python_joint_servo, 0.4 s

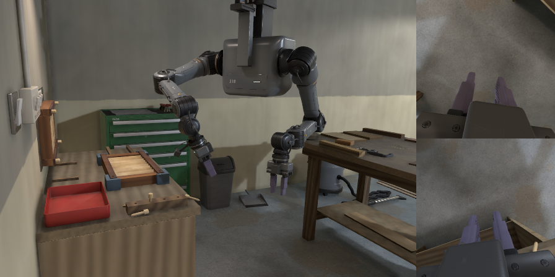R joints 74 7 -100 72 -68 14 13, 414 54 77, -34 27 -90, 62 78 0, 24. L joints -39 1 6 128 -23 -82 17, 226 261 -8, 11 4 -99, -4 -100 -4, 35. Torso joints 498. Base. Camera 1381 783 458, -78 -60 -20, -61 79 2
right.servo_j([1.297, 0.120, -1.743, 1.253, -1.190, 0.247, 0.232])
right.gripper.move(0.024)
left.servo_j([-0.685, 0.016, 0.108, 2.237, -0.406, -1.436, 0.298])
left.gripper.move(0.035)
torso.move(0.498)
base.move(0.000, 0.000, 0.000)

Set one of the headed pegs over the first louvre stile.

right.servo_j([1.297, 0.121, -1.744, 1.254, -1.192, 0.248, 0.231])
left.servo_j([-0.687, 0.016, 0.105, 2.237, -0.406, -1.435, 0.300])
base.move(0.063, 0.102, -0.224)
